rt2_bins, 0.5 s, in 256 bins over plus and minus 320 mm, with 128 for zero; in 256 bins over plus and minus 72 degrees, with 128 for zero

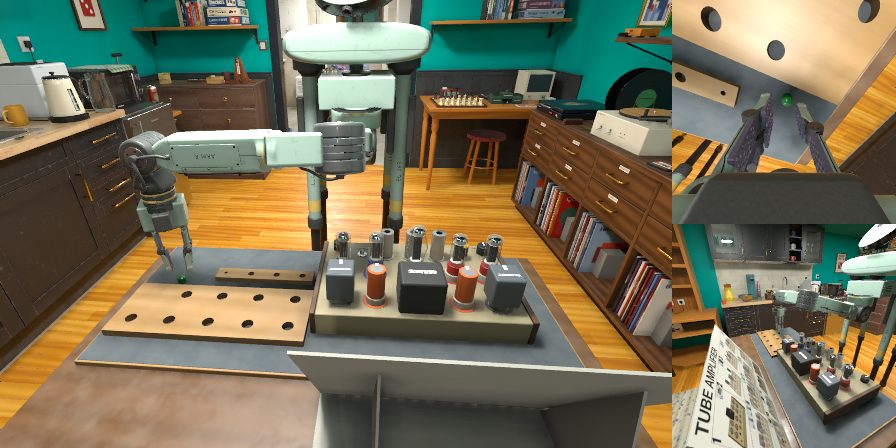R 568 -395 72, -1 1 -100, 34 -94 -1, 29. Base. Camera 1203 -13 514, -88 -4 -48, -4 100 -2

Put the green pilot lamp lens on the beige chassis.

0 128 127 124 128 128 128 193 128 128 128
